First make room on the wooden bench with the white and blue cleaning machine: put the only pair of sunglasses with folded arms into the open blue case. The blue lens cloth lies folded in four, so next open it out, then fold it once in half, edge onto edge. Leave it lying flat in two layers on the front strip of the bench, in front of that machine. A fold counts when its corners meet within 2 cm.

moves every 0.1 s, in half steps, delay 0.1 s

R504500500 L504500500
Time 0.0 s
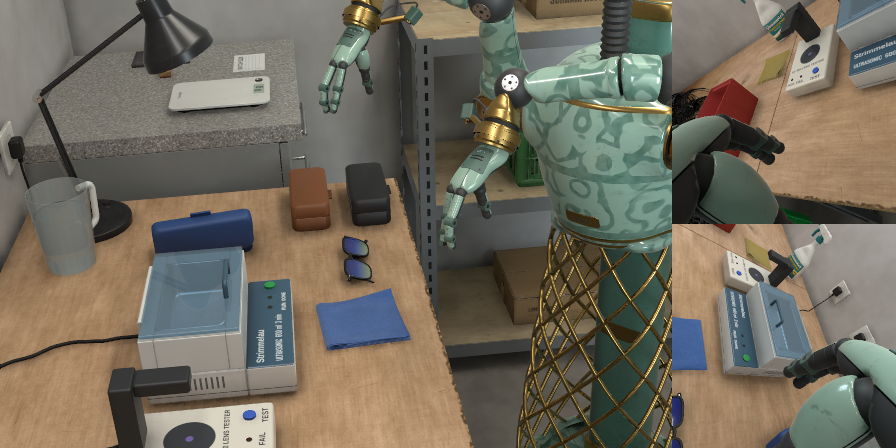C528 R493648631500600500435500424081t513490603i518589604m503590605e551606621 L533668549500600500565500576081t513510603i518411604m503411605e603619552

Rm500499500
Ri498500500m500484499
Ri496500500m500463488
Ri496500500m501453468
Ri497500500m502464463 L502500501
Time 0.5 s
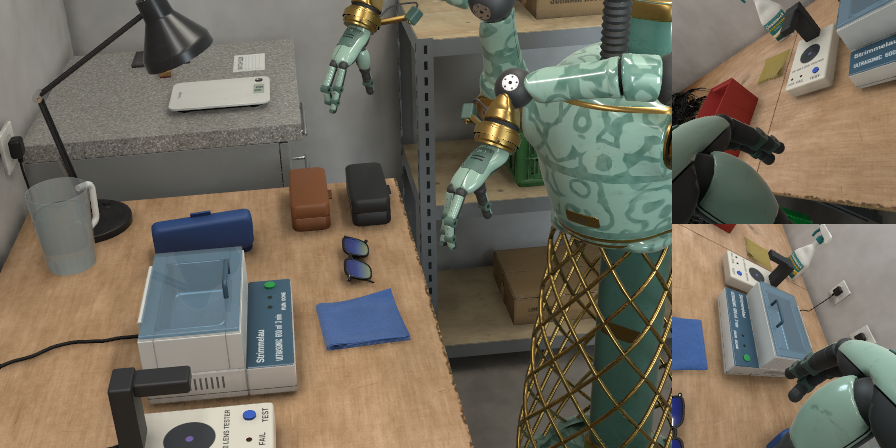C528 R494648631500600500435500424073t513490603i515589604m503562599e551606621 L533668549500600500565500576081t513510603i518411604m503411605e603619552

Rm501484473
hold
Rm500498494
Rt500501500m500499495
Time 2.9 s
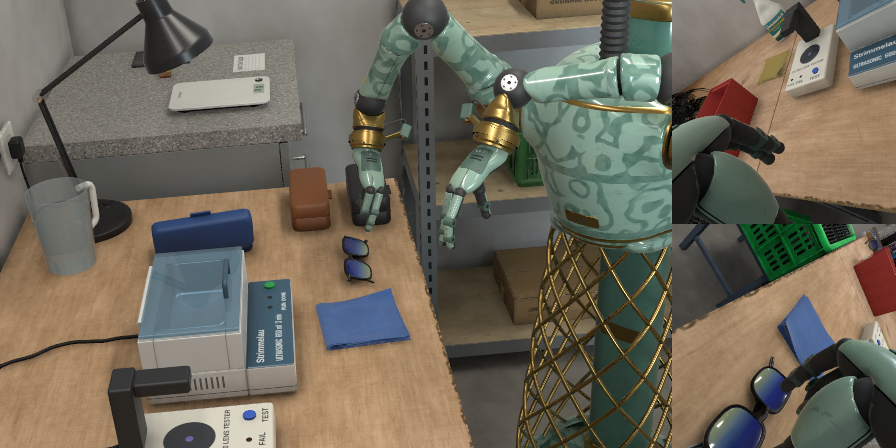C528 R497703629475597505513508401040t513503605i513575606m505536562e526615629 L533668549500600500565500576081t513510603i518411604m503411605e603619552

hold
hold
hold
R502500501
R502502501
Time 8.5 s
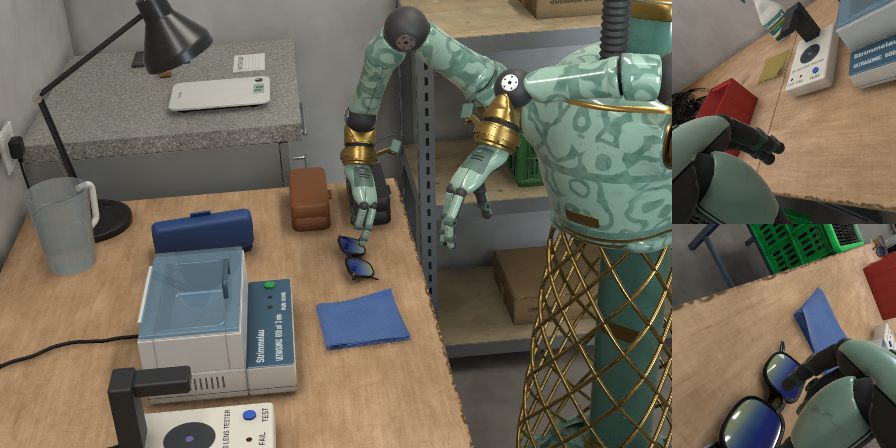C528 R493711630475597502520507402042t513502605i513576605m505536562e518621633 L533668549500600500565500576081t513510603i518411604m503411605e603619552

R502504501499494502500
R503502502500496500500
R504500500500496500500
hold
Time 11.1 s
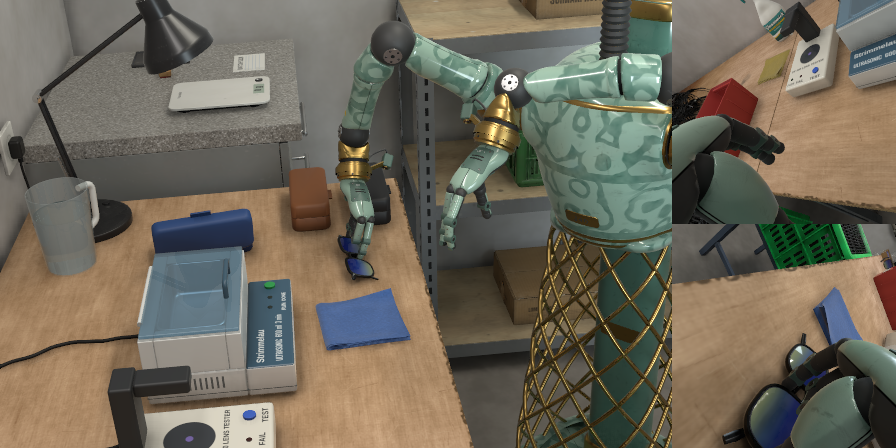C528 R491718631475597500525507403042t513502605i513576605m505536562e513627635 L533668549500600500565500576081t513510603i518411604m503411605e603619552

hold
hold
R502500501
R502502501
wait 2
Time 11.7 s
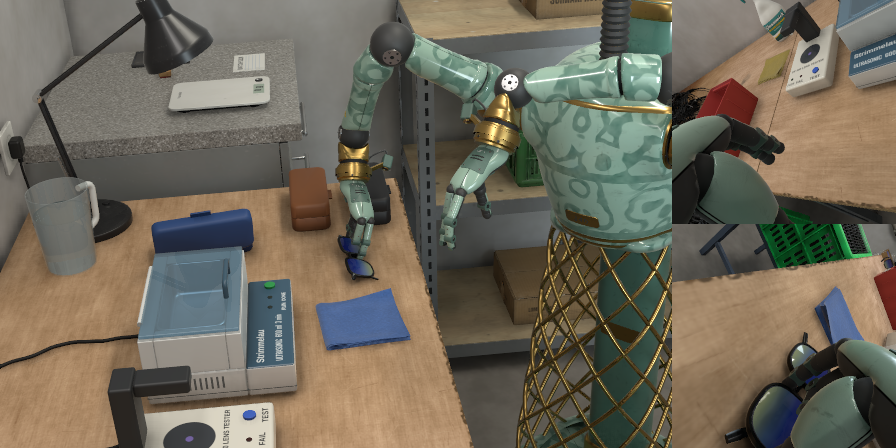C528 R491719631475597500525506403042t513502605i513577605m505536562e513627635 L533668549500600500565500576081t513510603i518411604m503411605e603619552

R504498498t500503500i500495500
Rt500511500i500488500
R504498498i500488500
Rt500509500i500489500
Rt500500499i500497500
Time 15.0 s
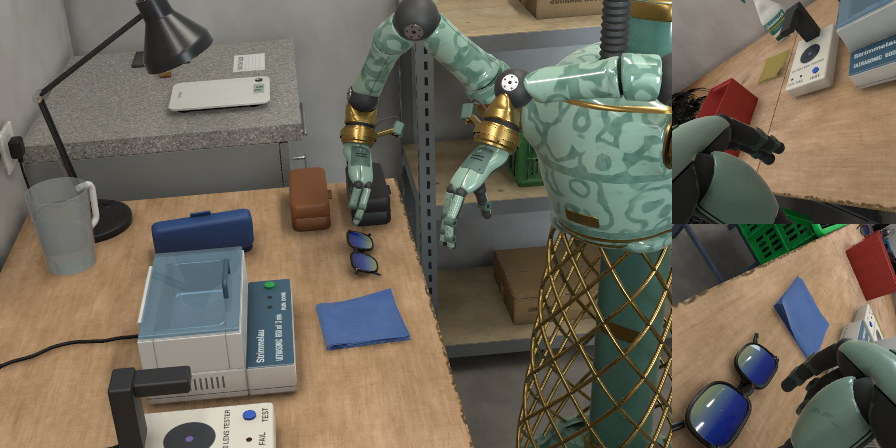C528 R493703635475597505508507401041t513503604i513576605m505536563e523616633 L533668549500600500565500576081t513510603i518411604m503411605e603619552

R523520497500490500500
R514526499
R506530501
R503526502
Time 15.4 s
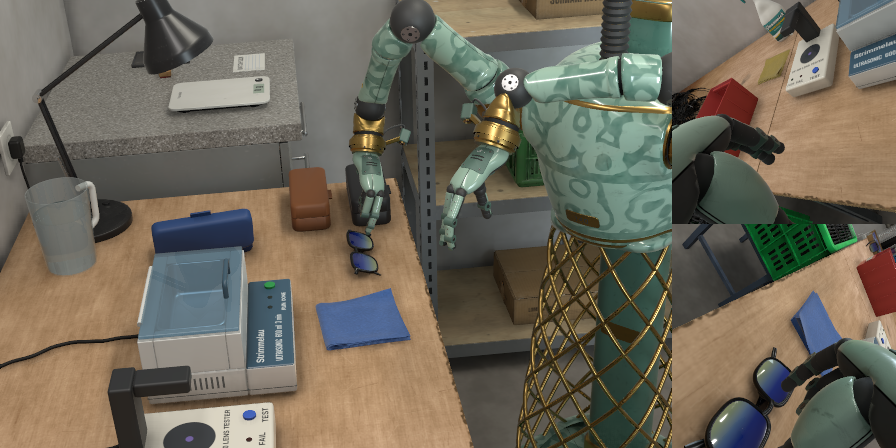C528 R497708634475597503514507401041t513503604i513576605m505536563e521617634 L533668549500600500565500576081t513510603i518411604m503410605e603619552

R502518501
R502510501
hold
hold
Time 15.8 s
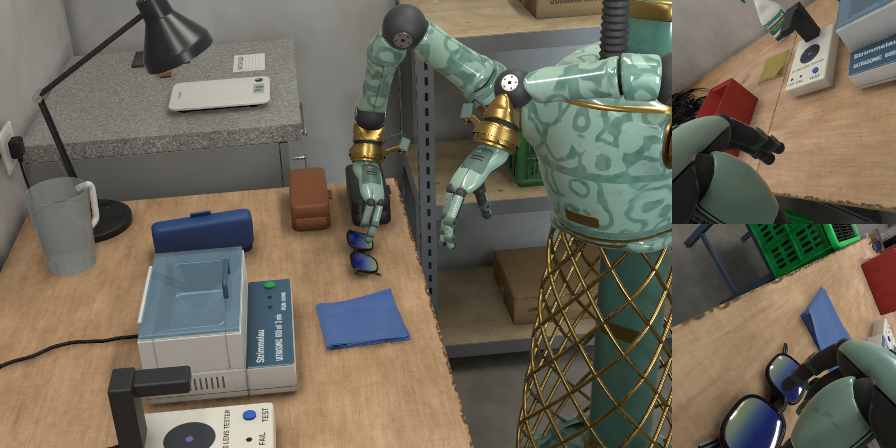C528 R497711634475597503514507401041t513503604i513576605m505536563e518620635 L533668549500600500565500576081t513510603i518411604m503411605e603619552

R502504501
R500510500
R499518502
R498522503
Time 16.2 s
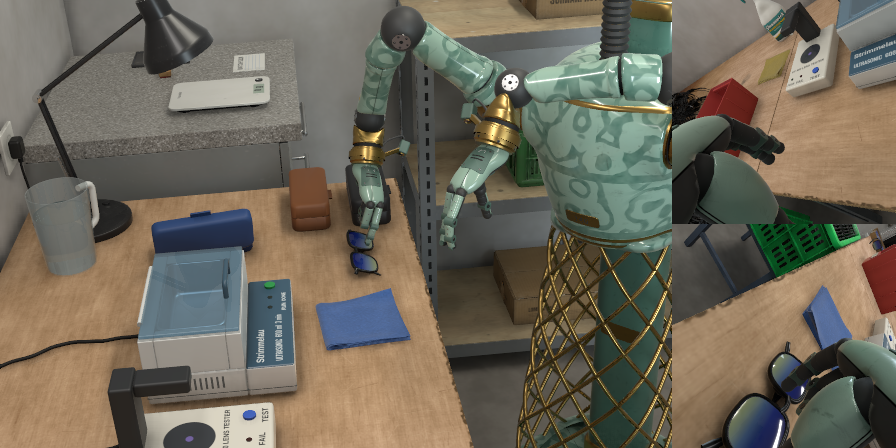C528 R496713634475597503514507401041t513503604i513576605m505536563e517621635 L533668549500600500565500576081t513510603i518411604m503411605e603619552

R497520501
R497516501
R500510500
R502506501
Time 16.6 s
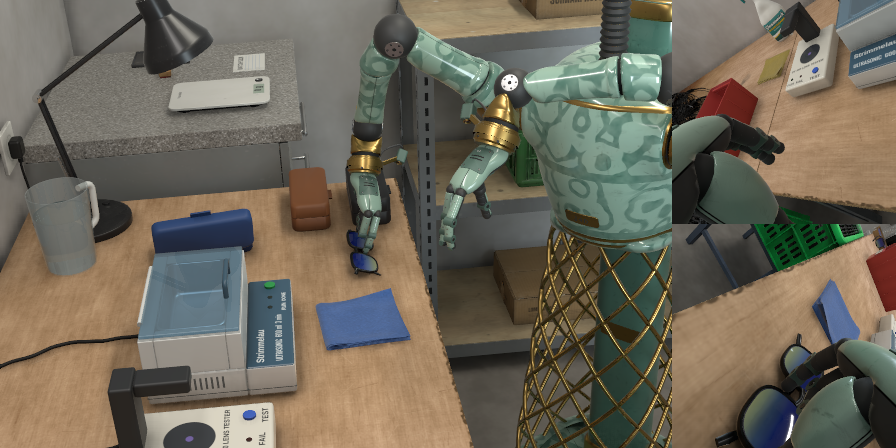C528 R495717635475597503514507401041t513503604i513576605m505536563e515624637 L533668549501600500565500576081t513510603i518411604m503411605e603619552

hold
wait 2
Rt500509500i500490500
Rt500512500i500486500
Rt500512500i500487500
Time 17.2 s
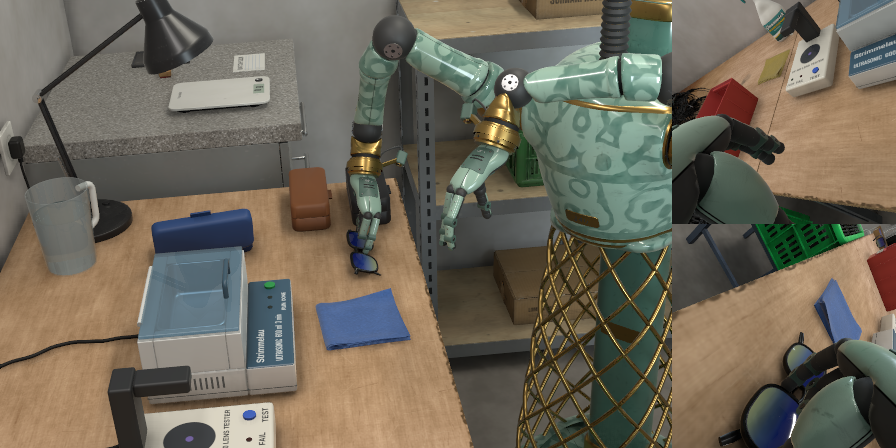C528 R495718635475597503514507401038t513504604i513574605m505536563e514625637 L533668549500600500565500576081t513510603i518411604m503410605e603619552

Rt500502500i500498500
Rt500504500i500496500m500500498
Rm500500497
hold
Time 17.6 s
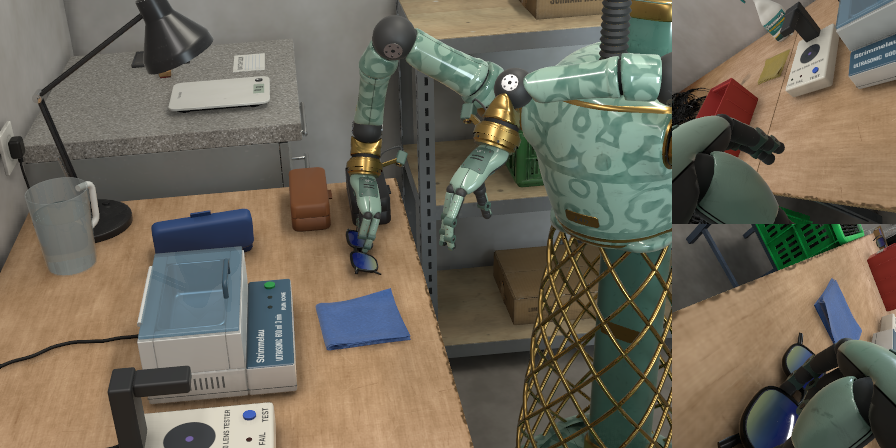C528 R495718635475597503514507401035t513506605i513571605m505536562e514625637 L533668549500600500565500576081t513510603i518411604m503411605e603619552

Rm500500497
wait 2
Rt501507500i501493500m500500498
Rm500500498
Ri501492500m500500498
R503496499t500508500m500500498
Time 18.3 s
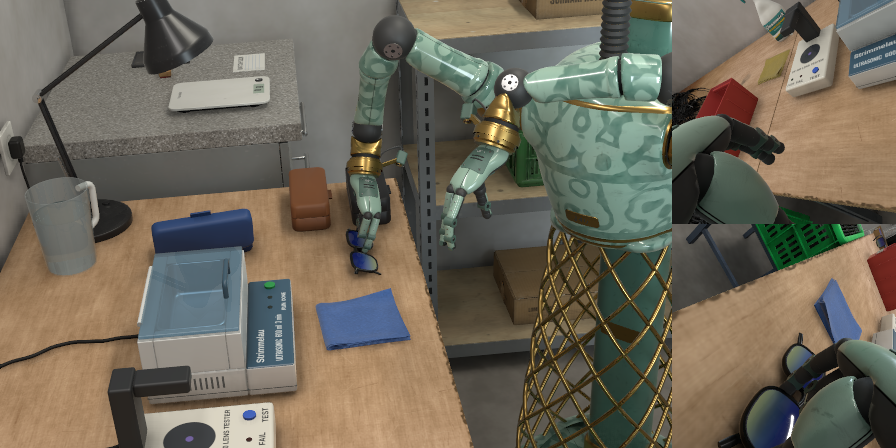C528 R495718635475597503514507401034t513506605i513570605m506537557e514625637 L533668549500600500565500576081t513510603i518411604m503411605e603619552

R503492499
R502488501
R502486501
R504484500
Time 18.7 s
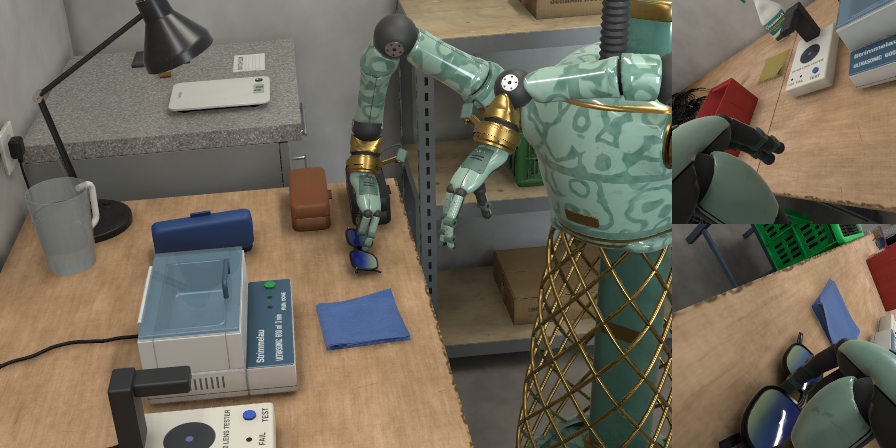C528 R495716635475597503514507401034t513507605i513570605m506537555e515624637 L533668549501600500565500576081t513510603i518411604m503411605e603619552

R504488500
R503492499
hold
hold
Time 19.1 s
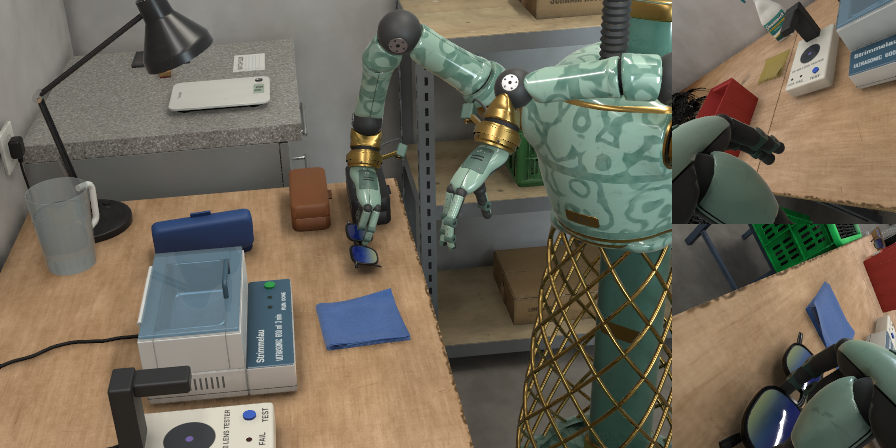C528 R495714635475597503514507401034t513507605i513570606m506537555e516622636 L533668549500600500565500576081t513510603i518411604m503411605e603619552

hold
R502494501
R502486501500502500500
R500476500500508500500
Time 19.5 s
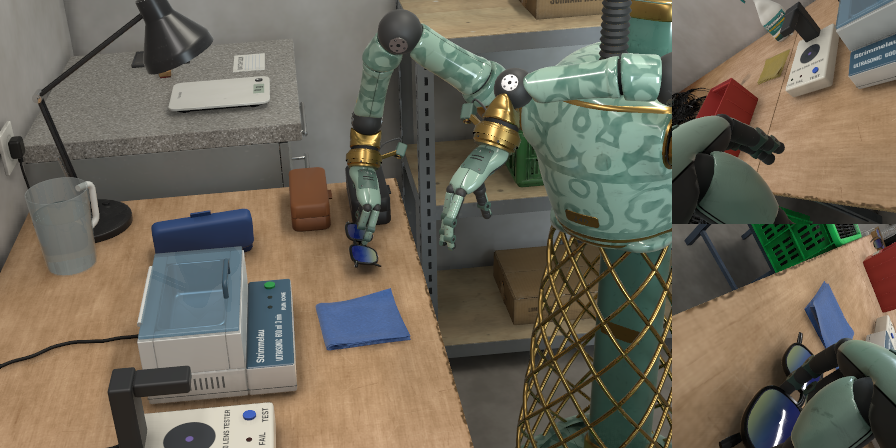C528 R495713635475597503514507401034t513507605i513570606m506537555e516622636 L533668549501600500565500576081t513510603i518411604m503411605e603619552

R496468502500512500500
R487464506500518500500
R477462512500524500500
R467462518500530500500
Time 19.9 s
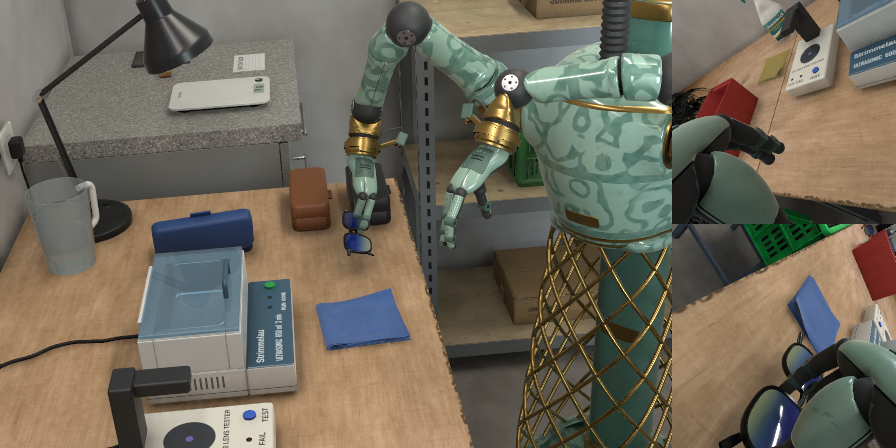C528 R493707635476597505505507400034t513507605i513570606m506537555e520618634 L533668549500600500565500576081t513510603i518411604m503410605e603619552

R459464523500534500500
R456464523500536500500
R455464525500536500500
R455464525501536503500
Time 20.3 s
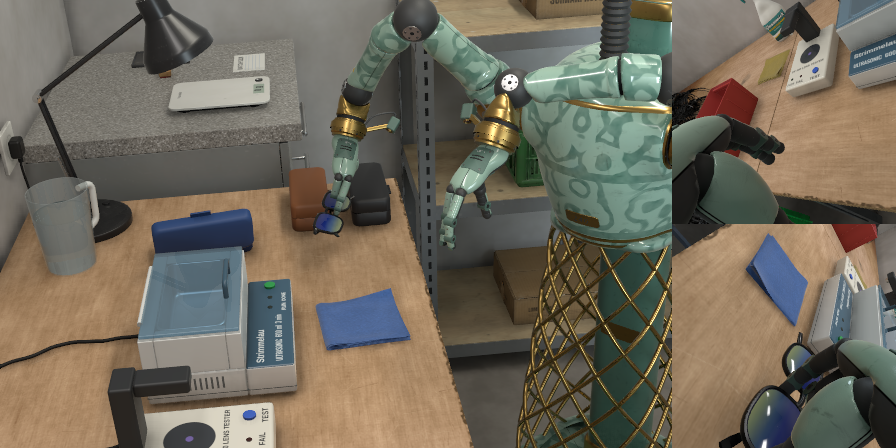C528 R484699640479597511480507402034t513507605i513570606m506537555e523616633 L533668549501600500565500576081t513510603i518411604m503410605e603619552

R456466523501536503500
R458472517499536502500
R456478512500536500500
R457486507500536500500
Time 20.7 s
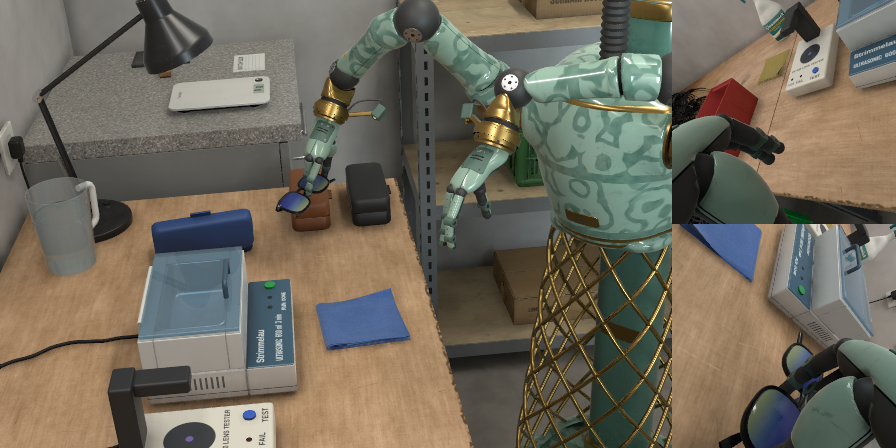C528 R474692645482597517455507411034t513507605i513570606m506537555e523616631 L533668549500600500565500576081t513510603i518411604m503411605e603619552

R460492502499536502500
R461496500499536502500
R460496498500536500500
R460496498502536501500
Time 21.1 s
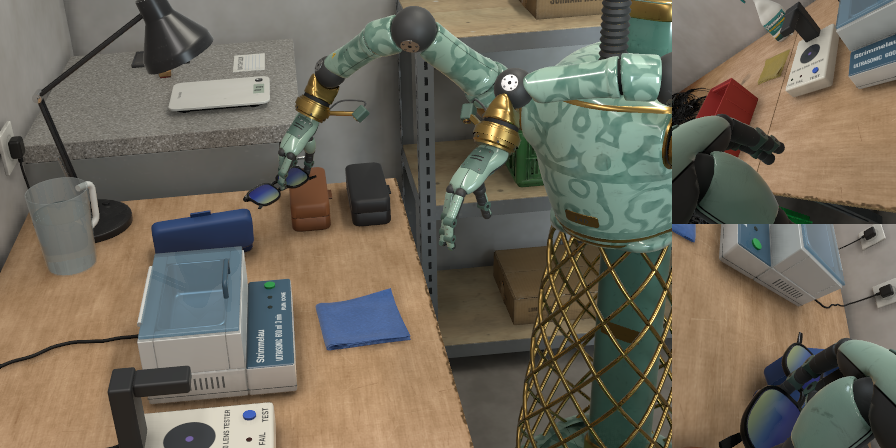C528 R465690646488597521432507427034t513507605i513570606m506537555e521620627 L533668549500600500565500576081t513510603i518411604m503411605e603619552

R460498498501536503500
R459498499499536502500
R459498499500536500500
R460504498500532500500
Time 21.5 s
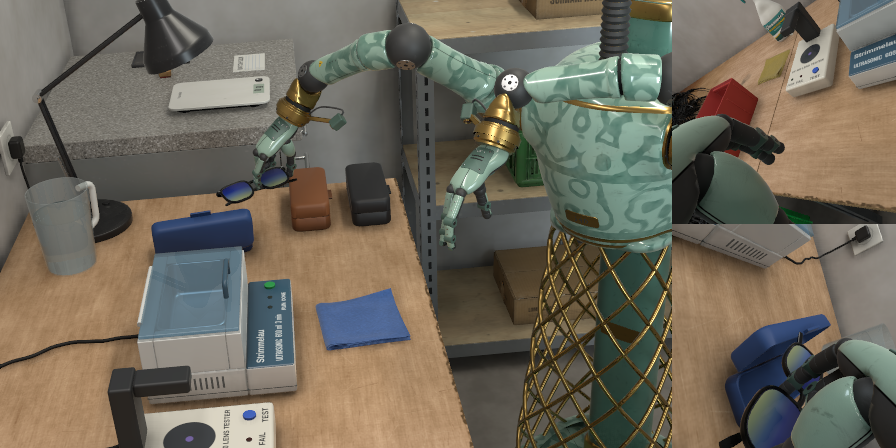C528 R455690646494597524415507448034t513507605i513570606m506537555e519625623 L533668549500600500565500576081t513510603i518411604m503411605e603619552

R461512496499526502500
R461526496499518502500
R460536493499512502500
R459542490499508502500
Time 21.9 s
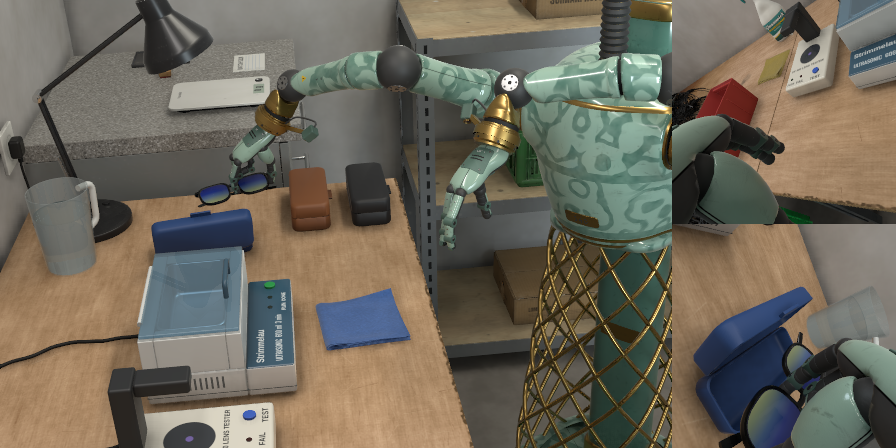C528 R446693645499597524406508465034t513507605i513570606m506537555e514634621 L533668549500600500565500576081t513510603i518411604m503410605e603619552

R461542491
R463540492499504502500
R467536493499504502500
R478526494500504500500
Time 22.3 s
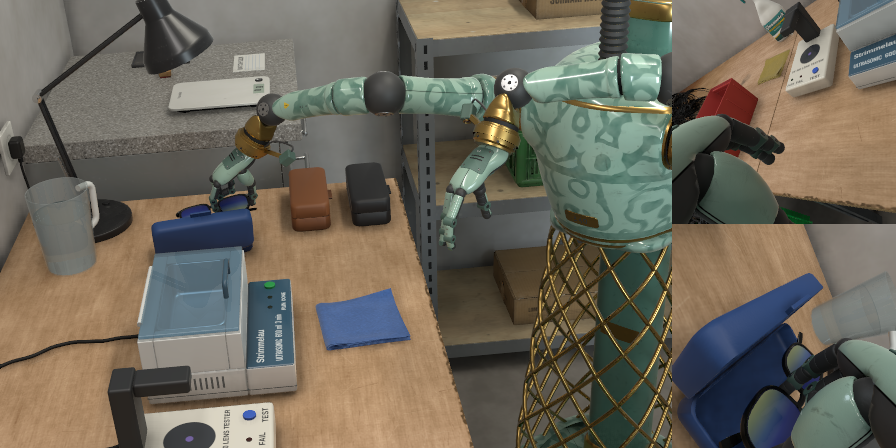C528 R436702643500597524405508470034t513507605i513570606m506537555e508645624 L533668549500600500565500576081t513510603i518411604m503411605e604619552

R490516497
R498506499
hold
R506498501501500503500
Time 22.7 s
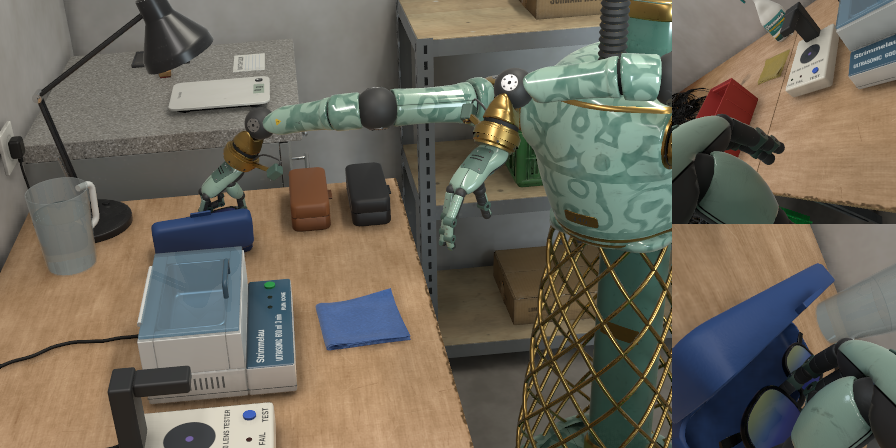C528 R432707642501597524404508472034t513507605i513570606m506537555e506652628 L533668549500600500565500576081t513510603i518411604m503411605e604618552

hold
hold
hold
hold
R509498501
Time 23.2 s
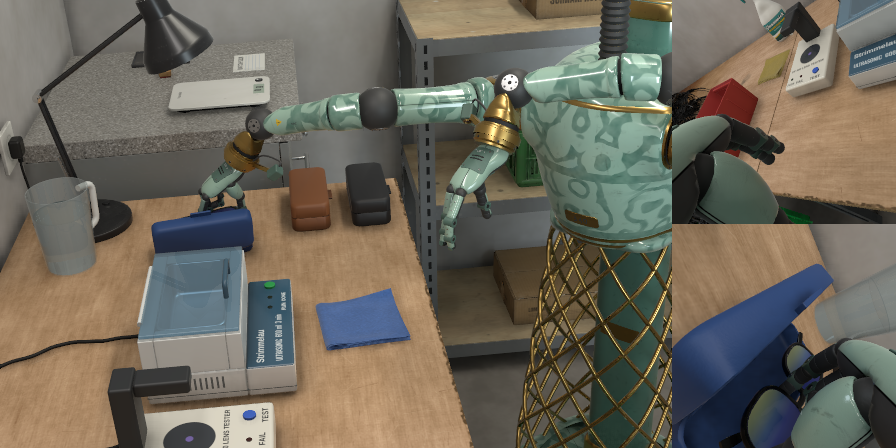C528 R432707642500597525404507472034t513507605i513570606m506537555e506652628 L533668549500600500565500576081t513510603i518411604m503411605e604619552

R511498502
hold
hold
hold
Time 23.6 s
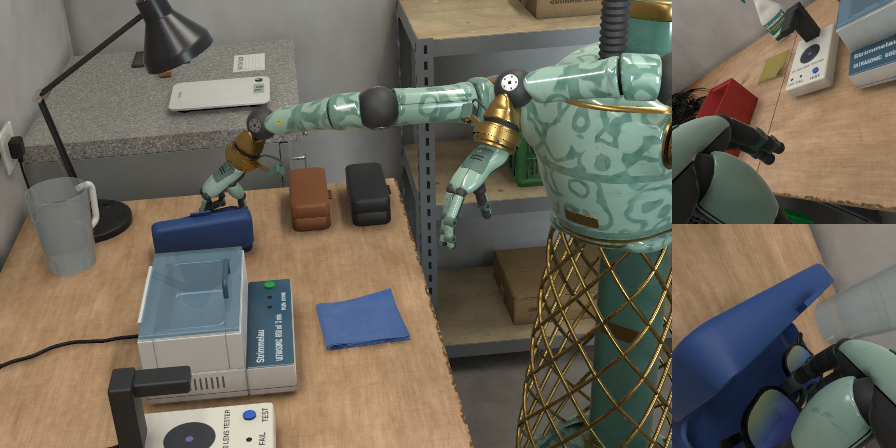C528 R432707642500597524404507472034t513507605i513570606m506537555e506651627 L533668549500600500565500576081t513510603i518411604m503411605e604619552

R504506500t502508500m500501499
R504514498
R500520496
R500526496
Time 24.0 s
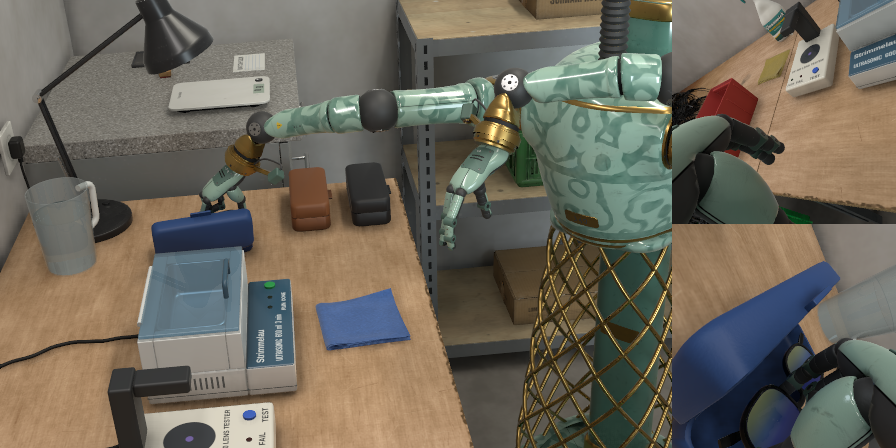C528 R432709642500597525404507472035t514507605i513570606m506537554e506653627 L533668549500600500565500576081t513510603i518411604m503410605e604619552

R504524498t499507500
R505518499
R505514499
R506514501
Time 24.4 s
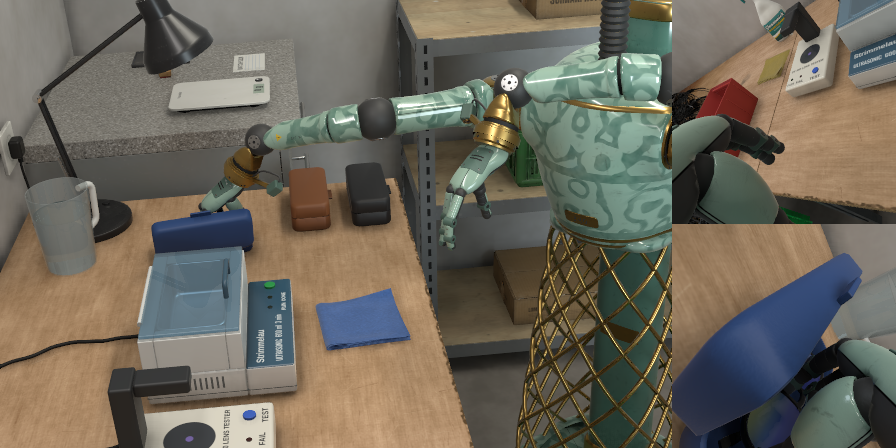C528 R431714641500597525404507472035t513506605i513570606m506538554e505657629 L533668549501600500565500576081t513510603i518411604m503411605e604619552

R506510501
R507506500
hold
hold
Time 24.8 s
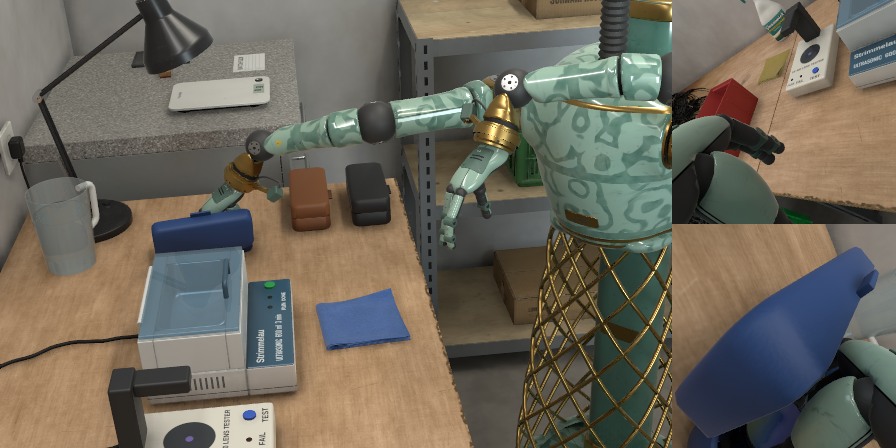C528 R431716641500597525404507472035t513506605i513570606m506538554e505659629 L533668549500600500565500576081t513510603i518411604m503410605e604619552

hold
Rt500504500i500497500
Rt501500500i500499500
Rt500498500i500501500
Rt500497500i500503500
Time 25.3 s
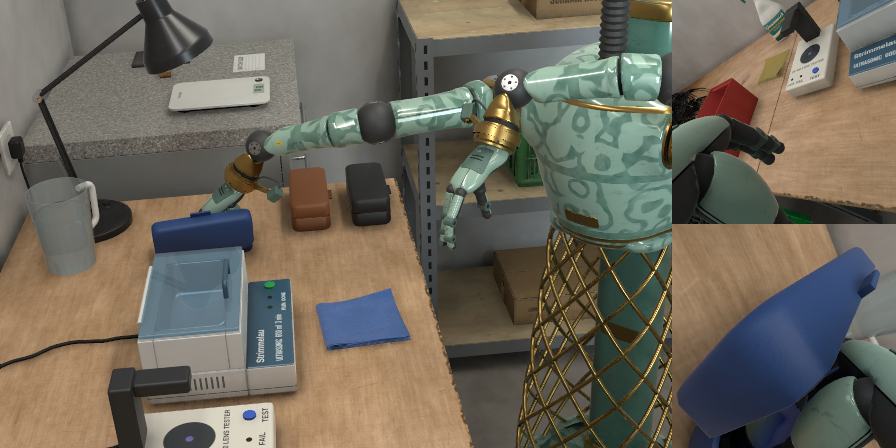C528 R431716641500597525404507472036t513506605i513571606m506538554e505659629 L533668549500600500565500576081t513510603i518411604m503410605e604619552

hold
hold
Rt499500500i500502500m500499503
Rm500500505
Rm500499506
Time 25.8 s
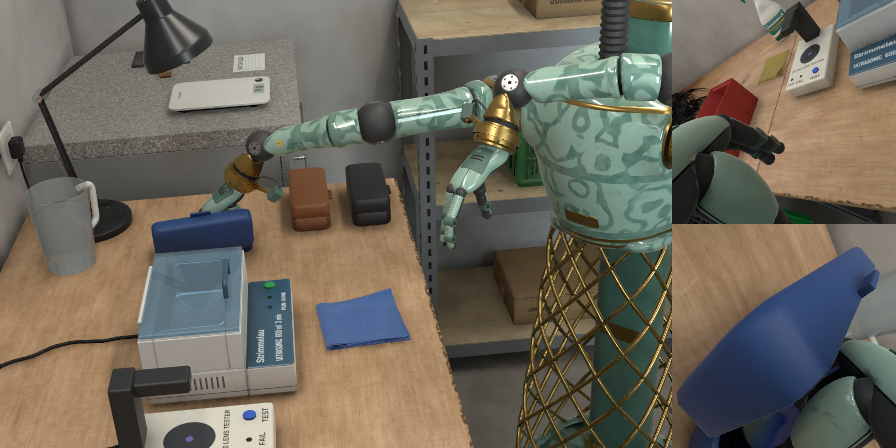C528 R431716641500597525404507472040t513503605i513574606m506537555e505659629 L533668549500600500565500576081t513510603i518411604m503411605e604619552

Rm500500505
hold
R506496501m500500502
R507490500
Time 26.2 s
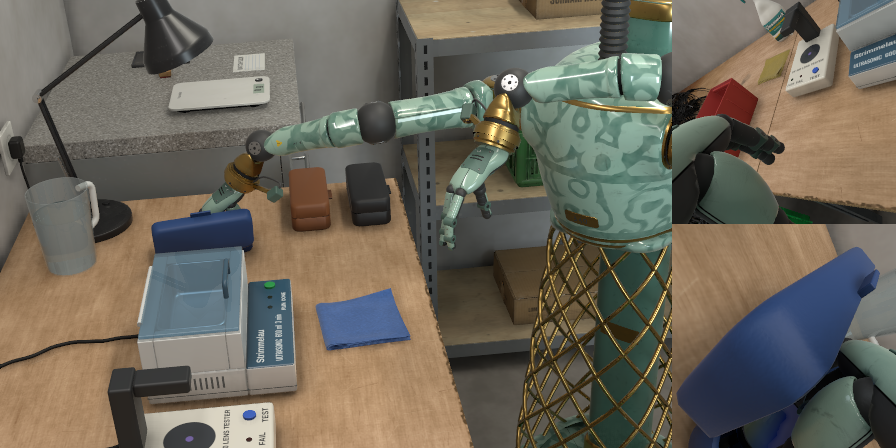C528 R431716641500597525404507472040t512504605i513575606m506537561e505659629 L533668549500600500565500576081t513510603i518411604m503410605e604619552

R507484500
R509474501
R511462502
R511450504
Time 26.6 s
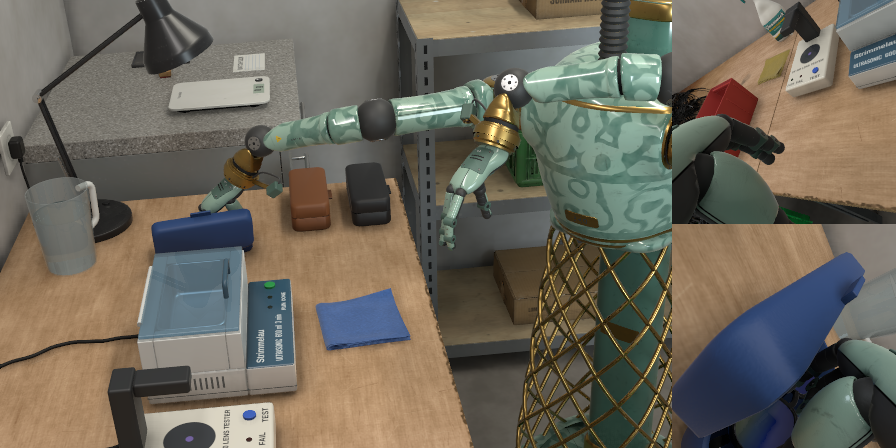C528 R431713641500597524404507472039t512504605i513575606m505536562e505657629 L533668549501600500565500576081t513510603i518411604m503411605e604619552

R513440510
R515440511
R513452510
R510470506
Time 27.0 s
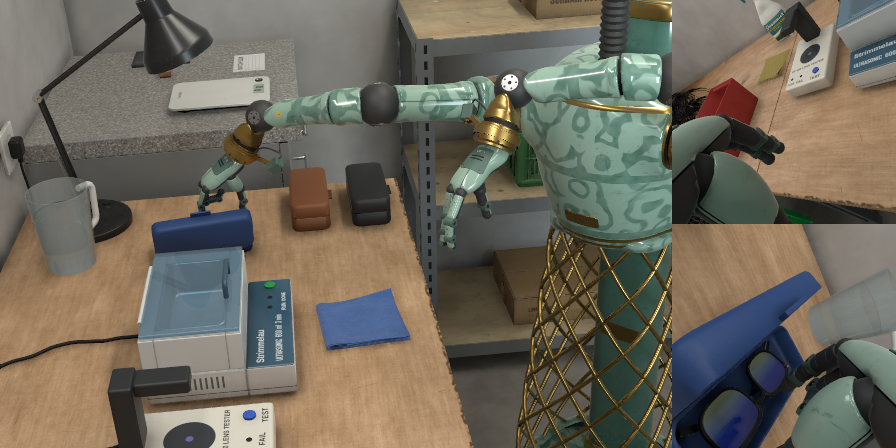C528 R432701643500597524404507472039t512504605i513575606m505536562e506649627 L533668549501600500565500576081t513510603i518411604m503411605e604619552

hold
hold
R504500500
hold
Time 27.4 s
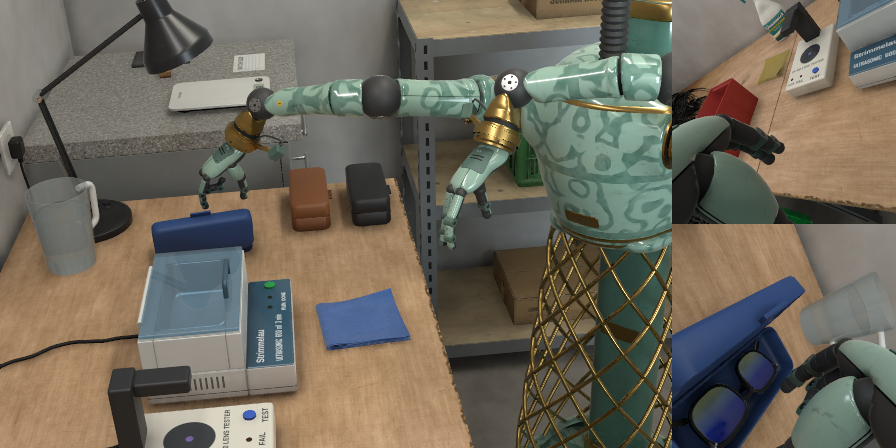C528 R433698643500597524404507472039t512504605i513575606m505536562e507646627 L533668549501600500565500576081t513510603i518411604m503410605e604619552

hold
Lm500501500
Li498500500m500513500
Li497500500m500540488
Li496500500m501546471
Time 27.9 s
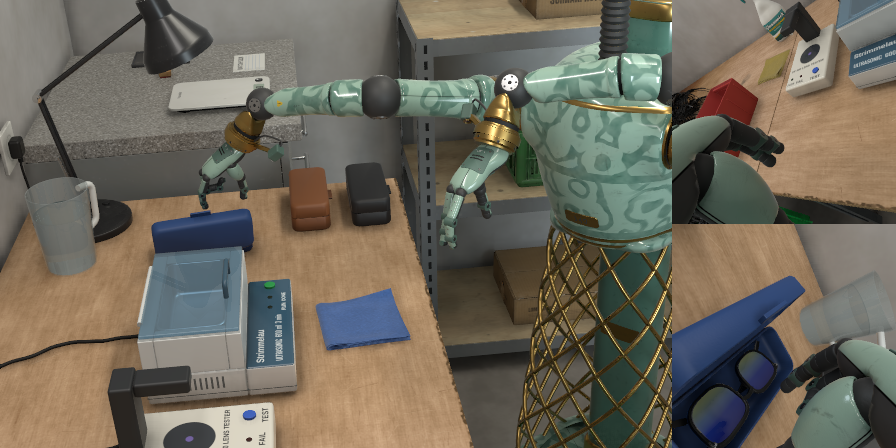C528 R433698643500597524404507472039t512504605i513575606m505536562e507647627 L533668549500600500565500576081t513510603i517411604m503419605e604619552

Li497500500m502536460
Lm502516469
Li499500500
Lm500501494
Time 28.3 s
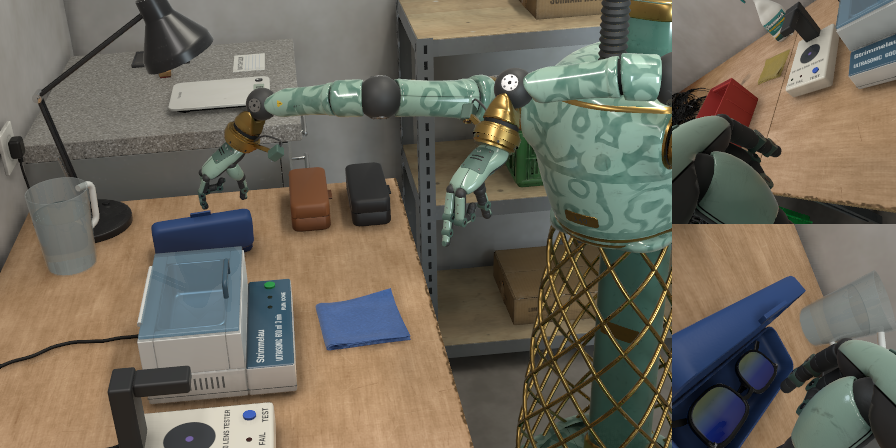C528 R433698643500597524404507472039t512504605i513575606m505536562e507647627 L533668549500600500565500576061t513510603i513411604m505463566e604619552

hold
R512494500500498500500t501507500i500493500 Lt500492501i500508501m500500499
R521488500498494499500t501511500i500489500 Lt500488501i500512501
R538480499497490501500t500510500i500489500 L504502500t500487501i500512501
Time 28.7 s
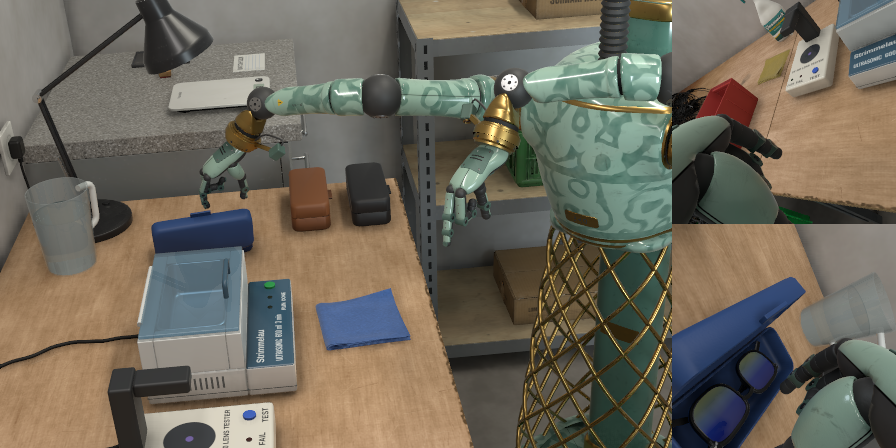C528 R434697643500597524405507471035t513507605i513571606m505536562e507646626 L533668549501600500565500576054t513506604i513416605m505463562e604619552

R557472494496484502500t500509500i500490500e528440479 L503504499500502500500t500488500i500513500
R572468484496476502500t500508500i500494500 L501508498501506503500t500488500i500513500
R581472473497470501500t500499500 L498514496502510504500t500487500i500512500
R580482461497466501500t500504499i500492499m500500499 L495524493502514504500t500488500i500511500
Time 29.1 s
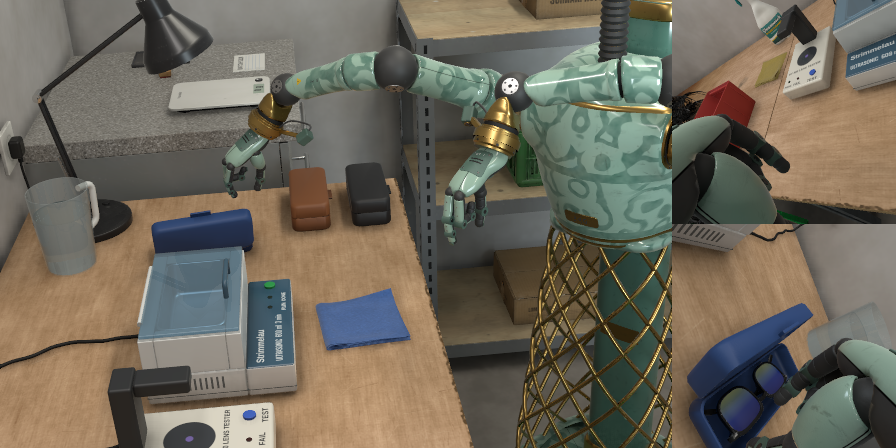C528 R445692641495598521410505457018t513518605i513560606m506536562e514633622 L532669549500600500567500574031t513491605i513433605m505463562e604619552

R576494449497464501500t500501499i500498499m500500501 L490530490503516506500t500491500i500505500
R571502444497462501500t500506499i500495499m500500499 L487534490503518506500t500501500i500501500
R571504442497462501500t500502500i500503500m500500501 L489534491503520506500t501493499i501511498m500500499
R571504442497462501500 L490534490503520506500t500498500i500502500m500500501
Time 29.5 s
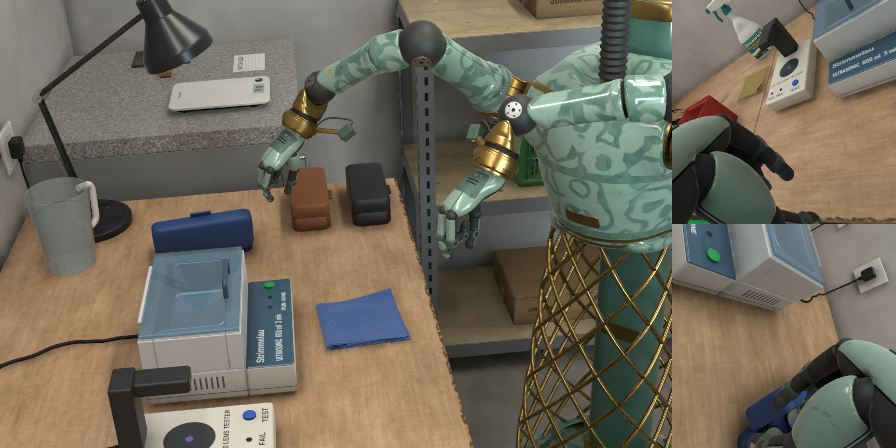C528 R461691629488598517425503434013t513520604i513555605m506536562e524622618 L529676547496600503576501565019t513483605i513439605m505463562e604623547

R571504442499462502500 L490534490503520506500t501489498i501510498m500500499
R571506437499462502500 L490536490503520506500t499500500i499496501m500500501
R571508433496462502500 L487538490503522506500
R572512428496462502500 L485542489503522506500i499495501
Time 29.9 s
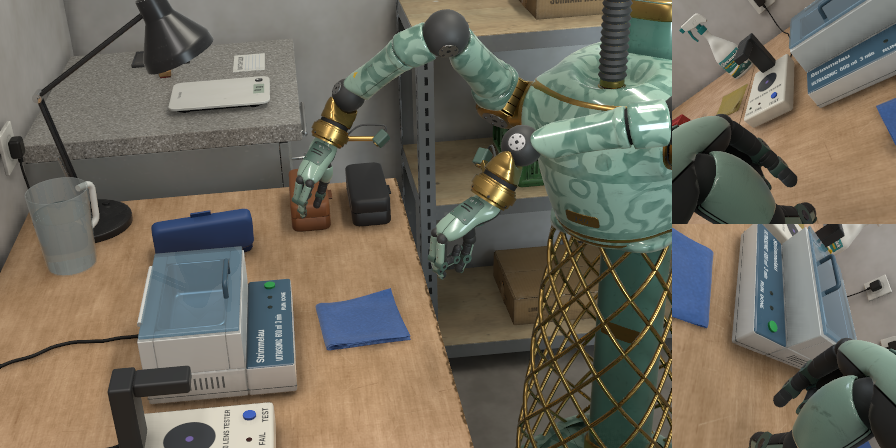C528 R475692616482598512446501416015t513520604i513558605m506536563e533617614 L526684545493600507585503552010t513477604i513445605m505463562e604629542

R572518424496462502500 L484544491504520505500
R574522420496462502500e530496488 L484546491504520505500
R573522418497462505500e521488503 L484548491504522505500
R572520419497462505500e514488508 L486546492504522505500
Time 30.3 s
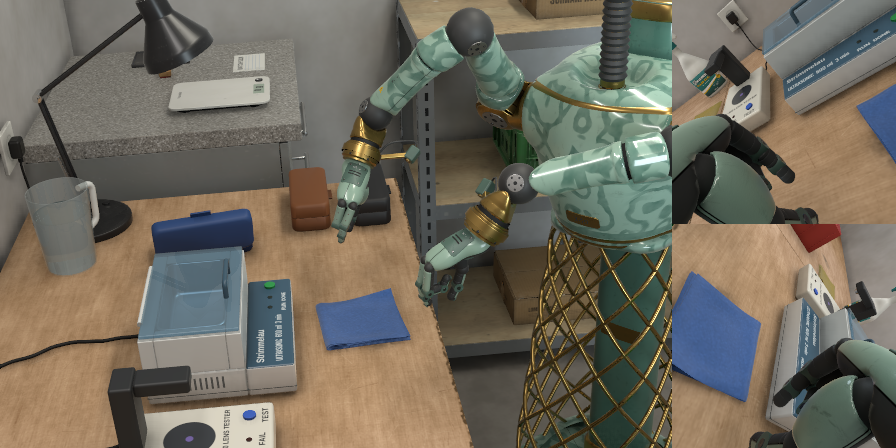C528 R490696599476597505471498404015t513520604i513558605m506536563e542616610 L522693543491599511593504538014t513480604i513442605m505463563e602638538

R569522420497462505500e503494506 L486544492501520505500
R562526420497466505500e492502502 L488538493501516505500
R551530423498472503500e484512491 L491528495502514504500
R537536429500476504500e483524478 L497516498502508501500
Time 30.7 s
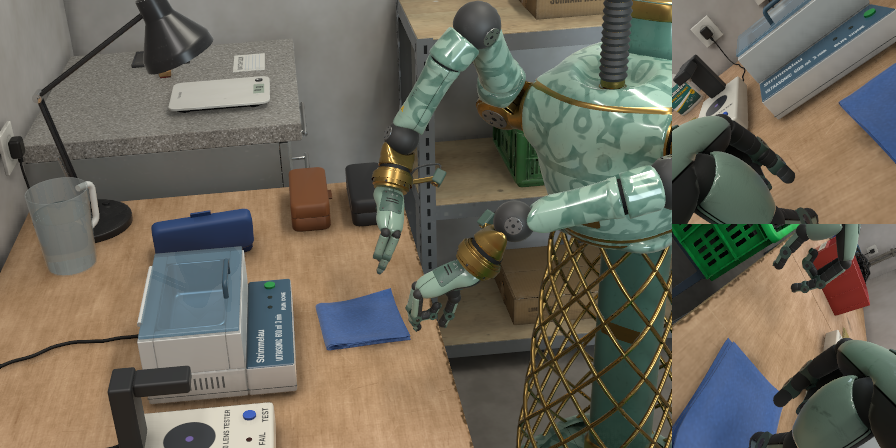C528 R504701581471596497497496400015t513520604i513558605m506536563e544614611 L518702541490598515597507524015t513480604i513442605m505463563e600648536

R526540434501480505500e479534472 L500508500500504500500
R518540441503484506500e478534474
R515536451503488506500e479534476
R512528463501492505500e483530481 L504500505
